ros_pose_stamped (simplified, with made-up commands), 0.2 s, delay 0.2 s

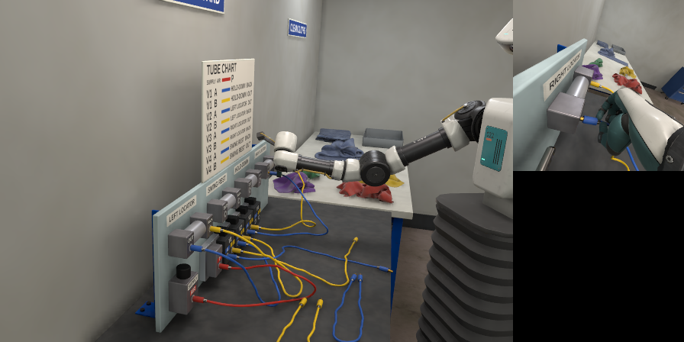R 521 -581 1037, 18 -33 -93, -56 -81 18, 0, tips 6 39 106, 19 53 110, 7 44 71, -10 41 63, -21 39 57. Base. Camera 874 1067 1510, -16 -95 -26, -99 15 3
pose: {position: {x: 0.5207, y: -0.5808, z: 1.0367}, orientation: {x: 0.941, y: -0.278, z: 0.136, w: 0.135}}
gripper: {position: 0.0000}
thumb: {thumb_x: 0.0061, thumb_y: 0.0392, thumb_z: 0.1057}
index: {index_x: 0.0186, index_y: 0.0531, index_z: 0.1097}
middle: {middle_x: 0.0067, middle_y: 0.0436, middle_z: 0.0708}
ring: {ring_x: -0.0096, ring_y: 0.0408, ring_z: 0.0628}
little: {little_x: -0.0214, little_y: 0.0392, little_z: 0.0565}
base: {forward: 0.0000, left: 0.0000, turn_left: 0.000}

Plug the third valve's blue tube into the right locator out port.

pose: {position: {x: 0.5260, y: -0.5834, z: 1.0364}, orientation: {x: 0.942, y: -0.275, z: 0.140, w: 0.132}}
gripper: {position: 0.0002}
thumb: {thumb_x: 0.0181, thumb_y: 0.0477, thumb_z: 0.1020}
index: {index_x: 0.0215, index_y: 0.0413, index_z: 0.1017}
middle: {middle_x: 0.0067, middle_y: 0.0437, middle_z: 0.0693}
ring: {ring_x: -0.0097, ring_y: 0.0409, ring_z: 0.0622}
little: {little_x: -0.0214, little_y: 0.0402, little_z: 0.0555}
base: {forward: 0.0003, left: -0.0001, turn_left: 0.001}
